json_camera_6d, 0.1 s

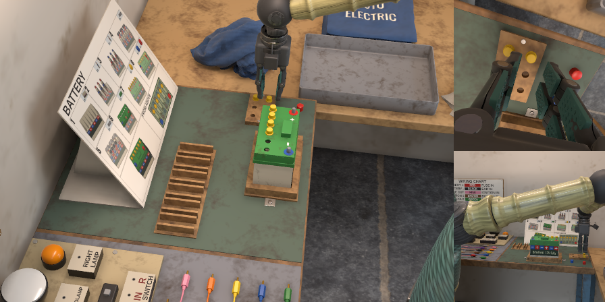R 108 -158 1682, -1 71 70, 99 11 -10, 32. Camera 1133, 2 -71 -70
{"arm": {"position": [0.108, -0.158, 1.682], "rotation": [0.150, -0.693, 0.705, 0.989, 0.113, -0.099], "gripper": 0.032}}

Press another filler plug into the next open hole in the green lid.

{"arm": {"position": [0.108, -0.158, 1.682], "rotation": [0.150, -0.694, 0.704, 0.989, 0.114, -0.098], "gripper": 0.032}}
